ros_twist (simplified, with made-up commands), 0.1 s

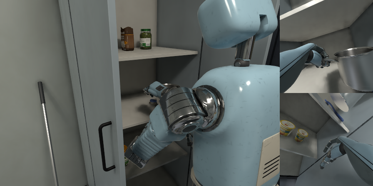R 380 -193 740, 7 -9 -99, 92 -39 10, 24, tips 17 52 128, 25 119 127, 5 67 95, -11 120 123, -27 130 106. L 554 -47 1029, 50 -34 -80, -87 -22 -45, 0, tips 17 -85 123, 24 -96 126, 6 -93 126, -11 -94 122, -27 -113 107. Camera -234 456 1373, 84 -42 -34, -45 -89 -2

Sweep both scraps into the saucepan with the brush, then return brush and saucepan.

right_twist: {linear: {x: 0.000, y: 0.000, z: 0.000}, angular: {x: 0.00, y: 0.00, z: 0.00}}
right_gripper: {position: 0.025}
right_thumb: {thumb_x: 0.000, thumb_y: 0.000, thumb_z: 0.000}
right_index: {index_x: 0.000, index_y: 0.000, index_z: 0.000}
right_middle: {middle_x: 0.000, middle_y: 0.000, middle_z: 0.000}
right_ring: {ring_x: 0.000, ring_y: 0.000, ring_z: 0.000}
right_little: {little_x: 0.000, little_y: 0.000, little_z: 0.000}
left_twist: {linear: {x: 0.227, y: 0.090, z: -0.009}, angular: {x: 0.00, y: -0.08, z: 0.17}}
left_gripper: {position: 0.000}
left_thumb: {thumb_x: 0.000, thumb_y: 0.000, thumb_z: 0.000}
left_index: {index_x: 0.000, index_y: 0.000, index_z: 0.000}
left_middle: {middle_x: 0.000, middle_y: 0.000, middle_z: 0.000}
left_ring: {ring_x: 0.000, ring_y: 0.000, ring_z: 0.000}
left_little: {little_x: 0.000, little_y: 0.000, little_z: 0.000}
